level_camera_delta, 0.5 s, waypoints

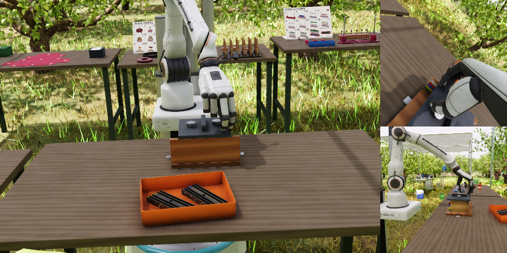R 90 523 1465, 0 100 1, 23 1 -97, 46, tips 33 32 177, 34 100 179, 9 100 178, -14 57 94, -30 55 85. Base. Camera 667, -2 34 94, 100 5 0

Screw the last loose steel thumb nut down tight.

R470500500499499500496t487502500r500500500l500500500 B500500500
